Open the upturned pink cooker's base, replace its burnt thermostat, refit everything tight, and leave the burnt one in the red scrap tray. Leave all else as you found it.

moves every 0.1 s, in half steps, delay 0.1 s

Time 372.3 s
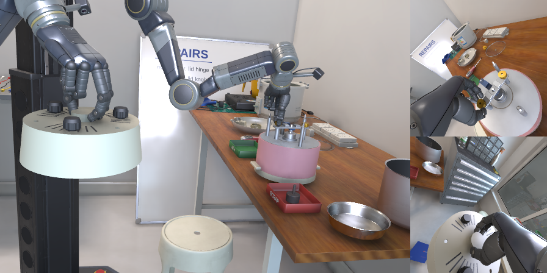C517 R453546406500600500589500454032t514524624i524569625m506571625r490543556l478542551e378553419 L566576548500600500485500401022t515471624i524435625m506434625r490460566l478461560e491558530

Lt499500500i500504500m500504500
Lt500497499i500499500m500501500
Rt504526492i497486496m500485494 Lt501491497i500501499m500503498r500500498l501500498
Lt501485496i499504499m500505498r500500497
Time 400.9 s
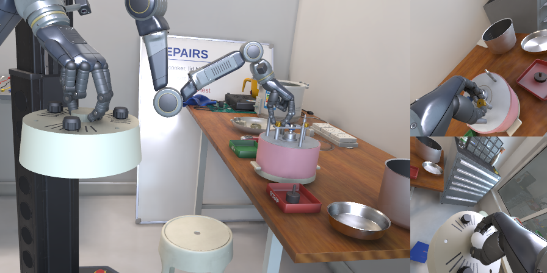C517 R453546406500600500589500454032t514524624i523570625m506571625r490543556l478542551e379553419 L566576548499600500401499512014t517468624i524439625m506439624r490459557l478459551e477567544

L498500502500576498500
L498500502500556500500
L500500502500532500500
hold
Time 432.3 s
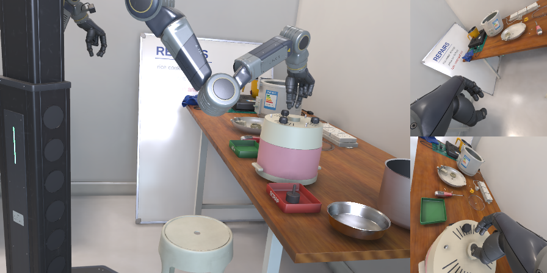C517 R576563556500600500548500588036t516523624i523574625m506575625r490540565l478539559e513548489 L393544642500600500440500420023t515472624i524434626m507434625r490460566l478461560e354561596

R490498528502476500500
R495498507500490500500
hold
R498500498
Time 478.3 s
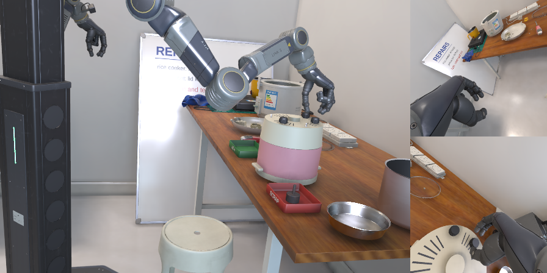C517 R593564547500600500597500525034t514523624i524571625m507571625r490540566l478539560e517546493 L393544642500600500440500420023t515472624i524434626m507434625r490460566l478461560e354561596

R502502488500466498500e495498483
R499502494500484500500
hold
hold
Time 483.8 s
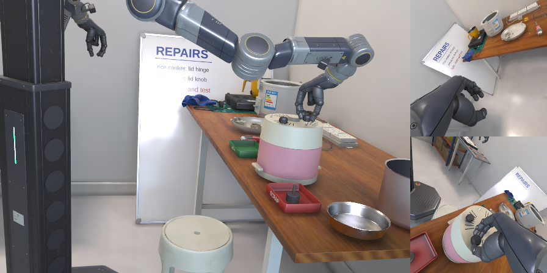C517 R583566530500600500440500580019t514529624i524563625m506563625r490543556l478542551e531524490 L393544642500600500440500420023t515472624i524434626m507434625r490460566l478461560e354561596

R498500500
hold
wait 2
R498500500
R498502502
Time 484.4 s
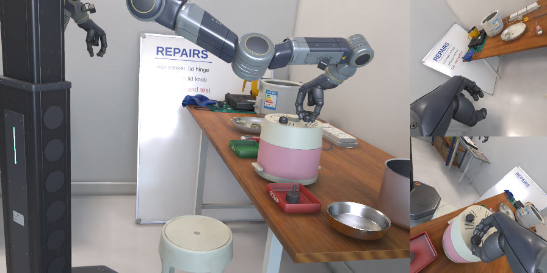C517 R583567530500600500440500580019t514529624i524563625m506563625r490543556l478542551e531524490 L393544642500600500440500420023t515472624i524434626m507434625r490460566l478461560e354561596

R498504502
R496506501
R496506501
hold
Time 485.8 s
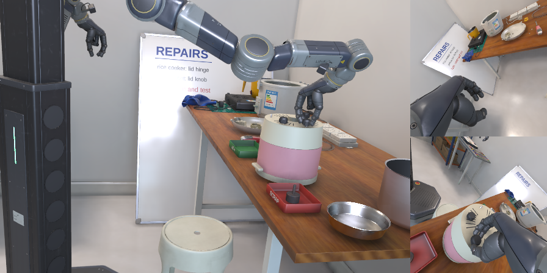C517 R584570531500600500440500580019t515529624i524563625m506563625r490543556l478542551e531525491 L393544642500600500440500420023t515472624i524434626m507434625r490460566l478461560e354561596

hold
R496498501
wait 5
R496498501t502513497m500496499
hold
hold
Rt503516495i498492497m499495498
R496498501500504500500t503518495m499494498
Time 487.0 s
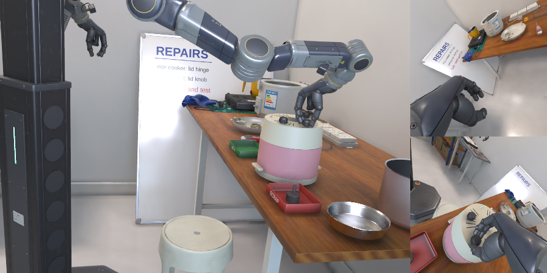C517 R584570531500600500440500580019t515528624i524562625m507563625r490543556l478542551e531525491 L393544642500600500440500420023t515472624i524434626m507434625r490460566l478461560e354561596

R496498501500524500500i499491497
R498498498500548500500t503519494i499491497
R498498498500576500500
R496500499500598500500e431572448
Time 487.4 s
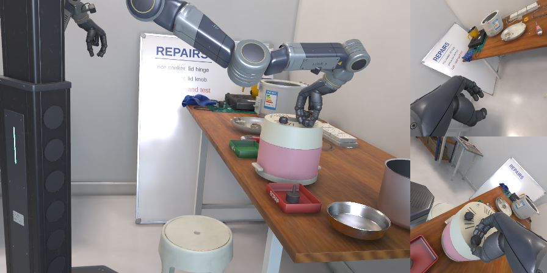C517 R584570531500600500455500589019t515529624i524562625m506562625r490543556l478542551e527529487 L393544642500600500440500420023t515472624i524434626m507434625r490460566l478461560e354561596

R496500501500608500500t502518494
R496498501500610500500
R496498501500610500500
R496500501500610500500
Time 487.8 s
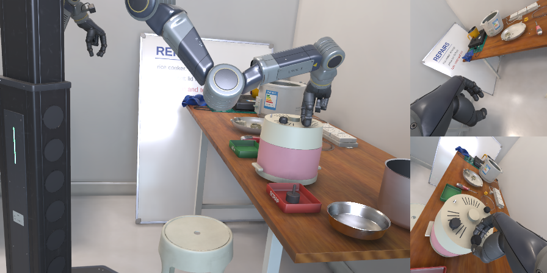C517 R583570531500600499531501595018t514529624i524562625m506563625r490543556l478542551e512545479 L393544642500600500440500420023t515472624i524434626m507434625r490460566l478461560e354561596

R498500502500610500500i498490497m500493497e456544517
R498498502500610500500
R498498500498610500500
R498500500498610500500
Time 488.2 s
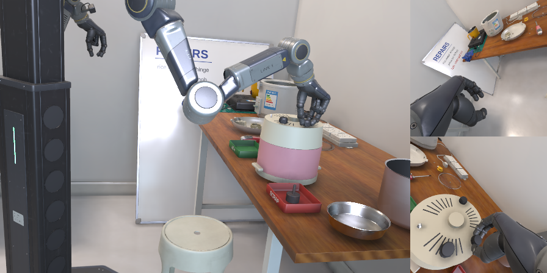C517 R583570531500600500586500551018t514529624i524562625m506563625r490543556l478542551e502555483 L393544642500600500440500420023t515472624i524434626m507434625r490460566l478461560e354561596

R498500500498610500500e532496550
R498498500498608500500
R498498500496590501500
R498498500496568501500
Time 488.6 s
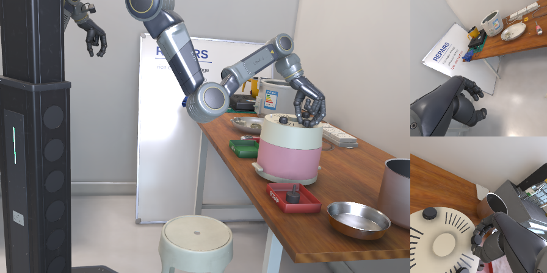C517 R584570531500600501593500463018t514529624i524563625m506563625r490543556l478542551e507555493 L393544642500600500440500420023t515472624i524434626m507434625r490460566l478461560e354561596

R498498500498538500500
Rt504518495
hold
hold
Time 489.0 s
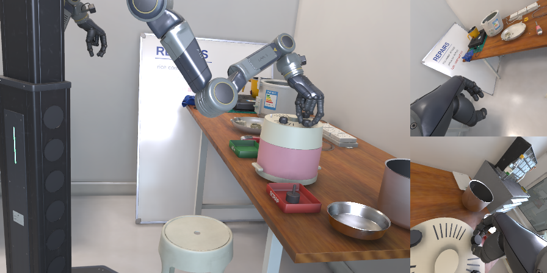C517 R584570531501600500576500435018t514529624i524563625m506563625r490543556l478542551e511553499 L393544642500600500440500420023t515472624i524434626m507434625r490460566l478461560e354561596

hold
hold
R496498501500496500500t502509498i499495499m500496499
R494498501500490500500t500499500i500499500m500499500
R494496501500476500500t500498500i500501500m500501500e491502481
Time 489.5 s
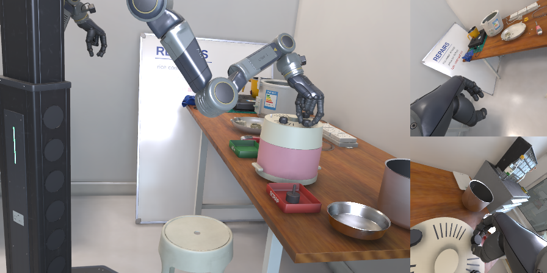C517 R584570531500600500577500436019t514529624i524563625m506563626r490543556l478542551e511553499 L393544642500600500440500420023t515472624i524434626m507434625r490460566l478461560e354561596

R496496499500458502500t500497500i500502500m500503500
R496494499500428502500t500496500i500503499m500504499
R496494499500402500500t500496500i500504499m500505499r500499502l500499501e461514447
R495494497502392500500i500504499m500505499r500500504l500500503
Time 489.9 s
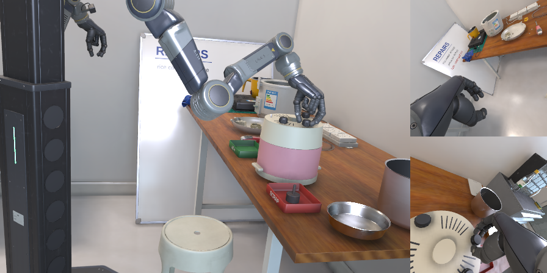C517 R583569531499600500594501465026t514526624i524567626m506567626r490543556l478542551e507555493 L393544642500600500440500420023t515472624i524434626m507434625r490460566l478461560e354561596

R497496496502390500500i500503500m501503500r500499503l501498505
R499498496502390500500t501499500m501500500r500497504l500499503e497484454
R501500496500390500500r500498504l501498503
R501500496500390500500r500498504l501499503
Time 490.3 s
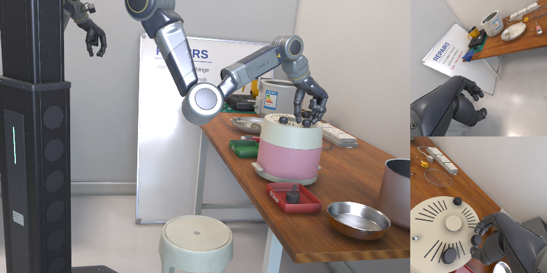C517 R583569531499600500589501545032t514524624i524571625m506571625r490541560l478540555e503554482 L393544642500600500440500420023t515472624i524434626m507434625r490460566l478461560e354561596

R501498496502390500500i500499500r500500502
R499496496502390500500r500500502l500500502
R500496498502390500500r500500502
R500498500502390500500r500500502l500500501
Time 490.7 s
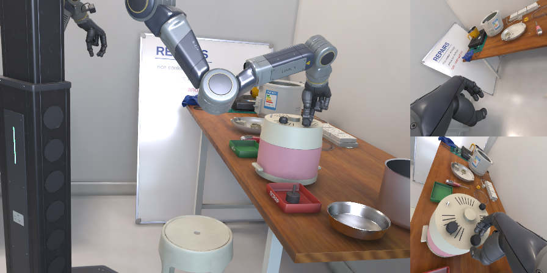C517 R583569530500600499528501596032t515523624i524570625m507570625r490540564l479539558e513544478 L393544642500600500440500420023t515472624i524434626m507434625r490460566l478461560e354561596

R500500500502394500500e578416545
R498502500500412500500
R498504498500434500500
R498502498500464500500
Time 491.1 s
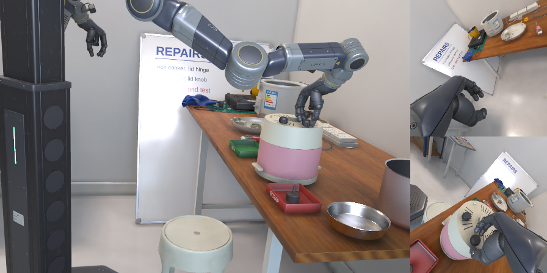C517 R584569531500600500454500589032t515523624i524570625m507570625r490540566l479539559e528528487 L393544642500600500440500420023t515472624i524434626m507434625r490460566l478461560e354561596

hold
hold
R496500499500500500500
Rt500503500i500497500m500497500
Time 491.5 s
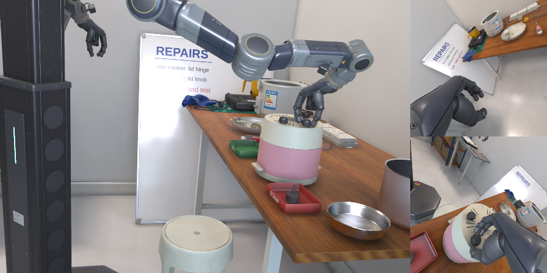C517 R584570531500600500440500580032t515523624i524570625m507570625r490540566l479539559e531524491 L393544642500600500440500420023t515472624i524434626m507434625r490460566l478461560e354561596

Rt500504500i500496500m500496500
Rt500504500i500496500m500496500
R498498498t500504500i500496500m500496500
Rt500503500i500496500m500496500
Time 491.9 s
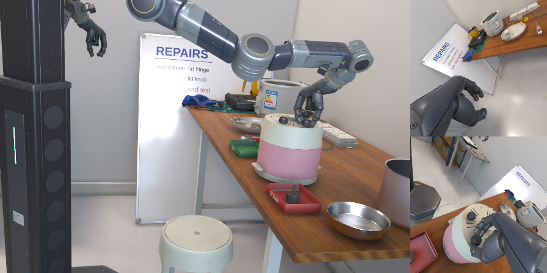C517 R584570531500600500440500580025t515527624i524566625m507567625r490540566l479539559e531524491 L393544642500600500440500420023t515472624i524434626m507434625r490460566l478461560e354561596

Rt500503500
Rt500505499i499499500r500500499
Rt501512497i499496499m499495498r500500497l501501498
R498498498500504498500t502517494i498493497m499492496
R498498498500522498500r500500497l501500497
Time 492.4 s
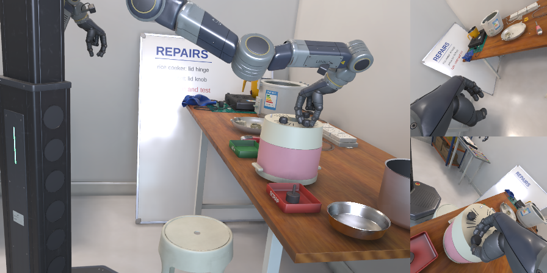C517 R584570531500600500440500580020t515529624i524564625m506565625r490540565l479539559e531524491 L393544642500600500440500420023t515472624i524434626m507434625r490460566l478461560e354561596

R498498498500548500500t501517495i499491497m500490496r500500497l500500498
R498498498500576500500i499491498r500500497l500500498e449556447
R496498499500598500500r500500497l500500498
R496498499500610500500r500500497l501501498
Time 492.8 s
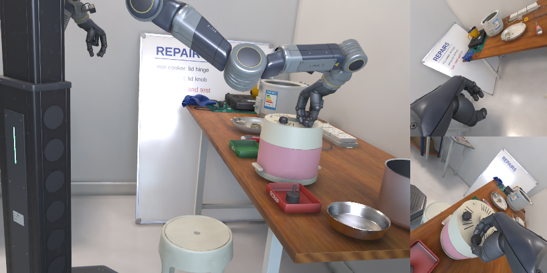C517 R584570531500600499470501595018t516531624i524563625m507565625r490540561l479540556e524532484 L393544642500600500440500420023t515472624i524434626m507434625r490460566l478461560e354561596

R496498499500612500500
R496498499500610500500r500501498l500501498
R496500501500610500500
R496500501500610498500e456542517
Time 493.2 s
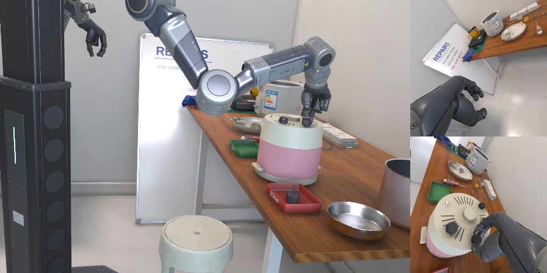C517 R583570531500600500550501587018t515531624i524563625m507565625r490540558l479541553e508548478 L393544642500600500440500420023t515472624i524434626m507434625r490460566l478461560e354561596

R496498501500610500500r499501499l500501498
R496498501500610500500
R496500501498612500500
R496500501498612500500t502516495m499489496r500502499e536496551
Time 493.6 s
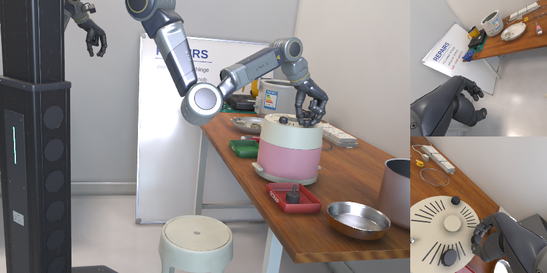C517 R583570531500600501598500522018t515531624i524563625m507565625r490541557l478542551e502555484 L393544642500600500440500420023t515472624i524434626m507434625r490460566l478461560e354561596

R496498501498608500500
R496498501498590502500
R496498501498568502500
R496498501498538500500
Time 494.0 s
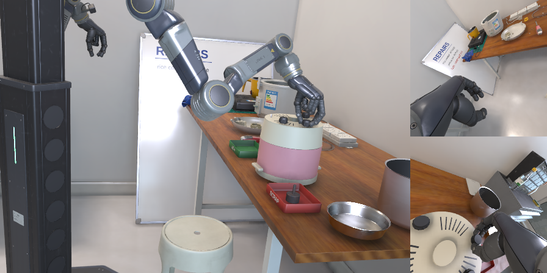C517 R583570531500600500585500448018t515531624i524563625m506565625r490543556l478542551e509554495 L393544643500600500440500420023t515472624i524434626m507434625r490460566l478461560e354561596

hold
hold
hold
R496498499500496502500t501512496i499493498m500492497
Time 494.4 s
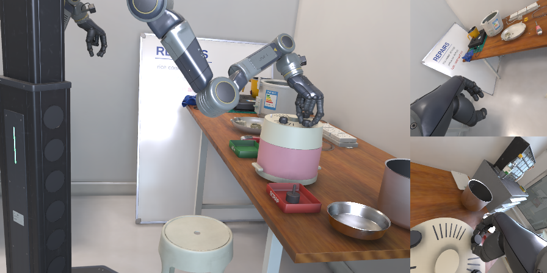C517 R583570531501600500575499434018t515531624i524563625m506565625r490543556l478542551e512553499 L393544642500600500440500420023t515472624i524434626m507434625r490460566l478461560e354561596

R496498499500488502500t500504499i500498499m500497499
R496496499500474502500t500499500i500501500m500501500e491502479
R494494499500456500500t500498500i500502500m500502500
R496494499500428500500t499497500i500503500m500503500
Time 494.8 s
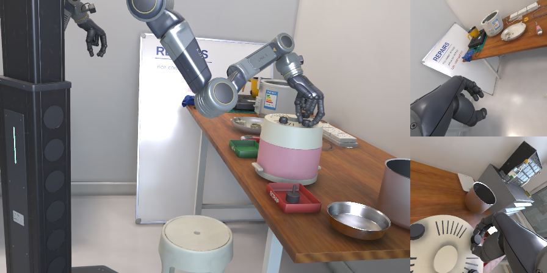C517 R583570531500600500584500445021t516529624i524565625m506566625r490543556l478542551e511553497 L393544643500600500440500420023t515472624i524434626m507434625r490460566l478461560e354561596

R498494498500402502500t499496500i500503500m500504500e461512447
R498494498500392500500t499496500i499504500r500498504l500498504
R498496498502390500500t500497500r500499504l500499503
R498498498502390500500t500498500r500498507l501498506e494484450
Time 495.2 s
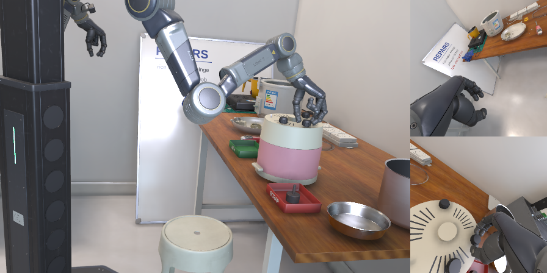C517 R583569531500600499599501514030t515525624i524570626m506570626r490542558l478541553e503555487 L393544642500600500440500420023t515472624i524434626m507434625r490460566l478461560e354561596

R501498496502390500500l500500503
R501498496502390500500r500499505l500500503
R502498498502388500500r500500502l500500502
R500498498502388502500r500500502
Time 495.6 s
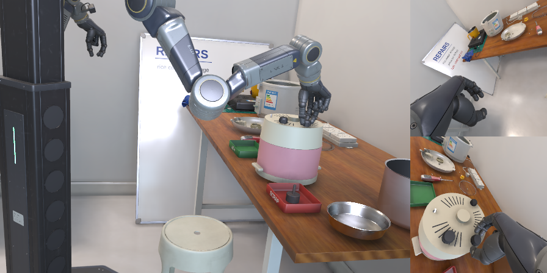C517 R583569531500600499557501582032t515524624i523571626m506570626r490540565l478540557e506550478 L393544642500600500440500420023t515472624i524434626m507434625r490460566l478461560e354561596

R500498498502390502500
R500498500502390500500l501500501
R500498500502392498500
R500500500500410498500
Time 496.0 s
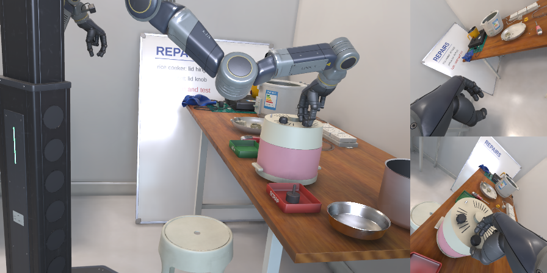C517 R584569531500600500477500597032t515524624i523571626m506570626r490540566l479540559e521535481 L393544642500600500440500420023t515472624i524434626m507434625r490460566l478461560e354561596

R498504498500434500500l500499501
R498502498500464500500
R498500498
hold
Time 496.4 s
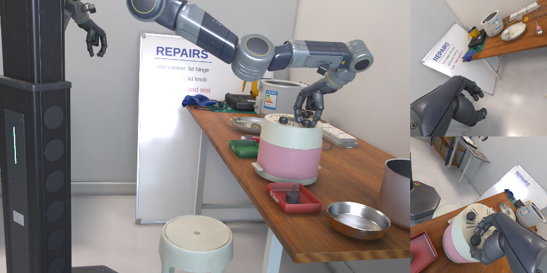C517 R584570531500600500440500580032t515524624i523571626m506570626r490540566l479539560e531524491 L393544643500600500440500420023t515472624i524434626m507434625r490460566l478461560e354561596

hold
hold
R498498500500500500500
Rt500504500i500495500m500494500
R498498498
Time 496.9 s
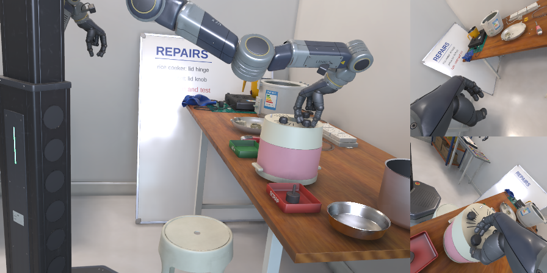C517 R584570531500600500440500580032t515524624i523571626m506570626r490540566l479539560e531524491 L393544642500600500440500420023t515472624i524434626m507434625r490460566l478461560e354561596

Ri500495500m500494500
Rt500503501i500495500m500496500
Rt500503501i500499500m500499500
Rt500500499i500498499m500498499
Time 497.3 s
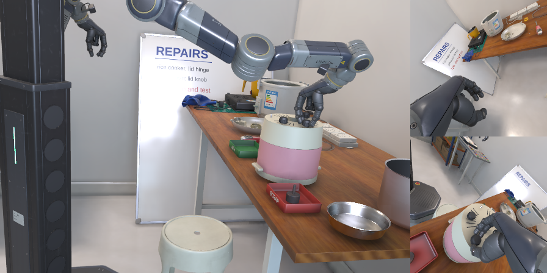C517 R584570531500600500440500580022t515528624i523566626m506565626r490540566l479539560e531524491 L393544642500600500440500420023t515472624i524434626m507434625r490460566l478461560e354561596

Rt500507498i500495499m500495498r500500499l500501499
Rt501513496i499492498m500492497r500500497l501500497
Rt501517495i499490497m500490496l501500497
Rr500500497l501500497
R498498498500512500500t502517495i498489497m499489496r500500497l501500497e494502485
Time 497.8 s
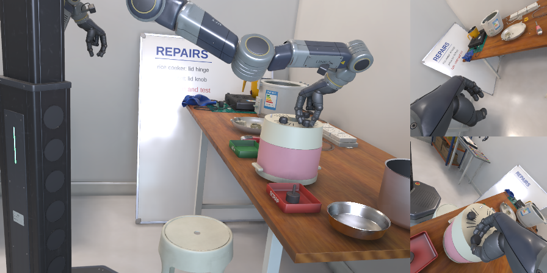C517 R584570531500600500440500580018t515530624i524564625m506563625r490540563l479539557e531524491 L393544642500600500440500420023t515472624i524434626m507434625r490460566l478461560e354561596

R498498498500534500500i498490497r500500497
R495498497500562498500r500500497l500500498
R497500496500590498500m500491496r500500497l500500498
R495500497500606500500
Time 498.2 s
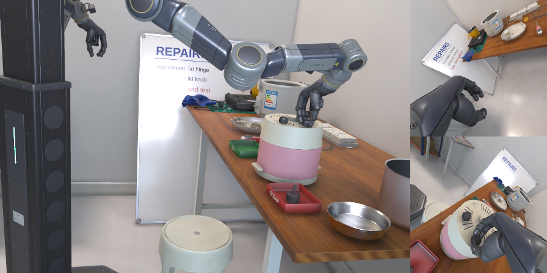C517 R584570531500600499470501595018t515530624i524564625m506563625r490540560l479539554e526529485 L393544642500600500440500420023t515472624i524434626m507434625r490460566l478461560e354561596

R495500497500610500500r500501498l500501498e421572464
R496500499500612500500
R496500499500612500500
R494500499502610500500m500490496r499501499l500501499
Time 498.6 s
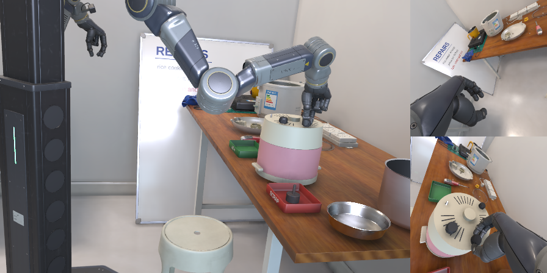C517 R583570531500600499550501587018t514530624i524564625m506563625r491540558l479540552e510545477 L393544642500600500440500420023t515472624i524434626m507434625r490460566l478461560e354561596

R494500501500610500500
R494500501500612500500e485530533
R494500501500612500500r500502499l500501500
R496500501498610500500
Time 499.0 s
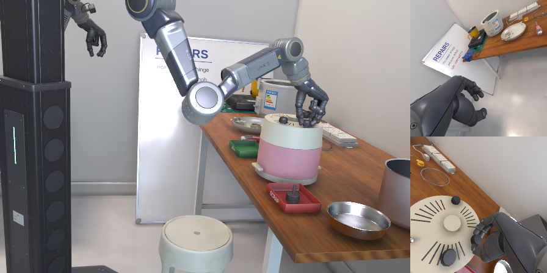C517 R583570531500600501597500522018t515531624i524564625m506563625r490541557l478541551e502554482 L393544642500600500440500420023t515472624i524434626m507434625r490460566l478461560e354561596

R496500501498610500500
R496498501498600498500e545482556
R496498503498582500500
R496498501500554500500
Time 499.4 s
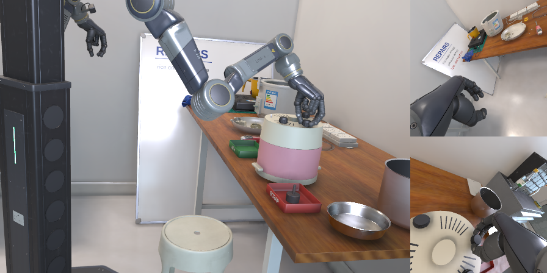C517 R583570531500600500586500449018t515530624i524564625m506563625r490543556l478542551e509554493 L393544643500600500440500420023t515472624i524434626m507434625r490460566l478461560e354561596

R496498501500524500500
hold
hold
R496498501500496500500t503512497i499492498m500493498
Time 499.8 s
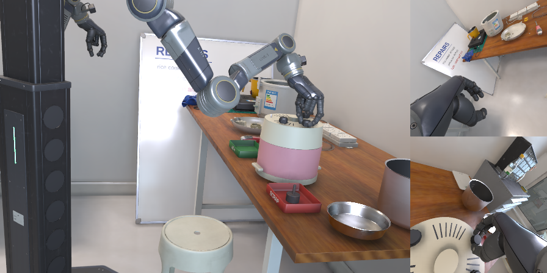C517 R583570531500600500576500435018t515530624i524564625m506563625r490543556l478542551e512552498 L393544642500600500440500420023t515472624i524434626m507434625r490460566l478461560e354561596

R496498501500490500500t501504499i500497499m500497499
R496496501500474500500t500499500i500501500m500501500
R496496501500456500500t499498500i499502500m500502500
R496494501500428500500t499497500i499503500m500503500e471510454
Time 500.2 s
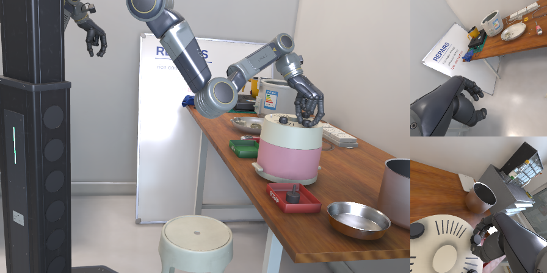C517 R583570531500600500584500446021t516529624i524566626m506565626r490543556l478542551e511553496 L393544642500600500440500420023t515472624i524434626m507434625r490460566l478461560e354561596

R496492501500404500500t499496500i500503500m500504500
R498494498500392500500t500496500i500504500m500505499r500499502l501498502
R497498496500390500500t500497500i500502500r500498506l501497503e476494449
R499498496502390500500t500498500m500501499r500499504l500498506
